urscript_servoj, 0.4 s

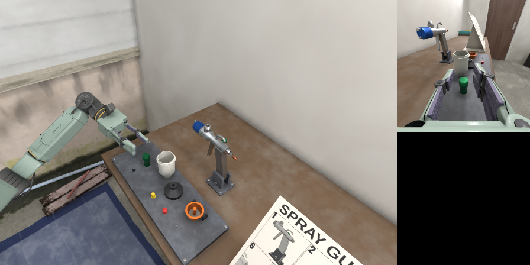R joints -94 52 63 100 -129 -89 -118, 636 168 922, 33 -92 -20, -94 -34 0, 42. Torso joints 616. Base. Camera 479 -380 1466, 45 60 -67, 83 -56 5
servoj([-1.6344, 0.9095, 1.0976, 1.7482, -2.2435, -1.5514, -2.0642])
rq_move(167)
set_torso([0.616])
set_base([0.000, 0.000, 0.0000])

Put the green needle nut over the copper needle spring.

servoj([-1.6346, 0.9106, 1.0998, 1.7422, -2.2406, -1.5552, -2.0646])
set_base([0.000, 0.000, -0.0002])
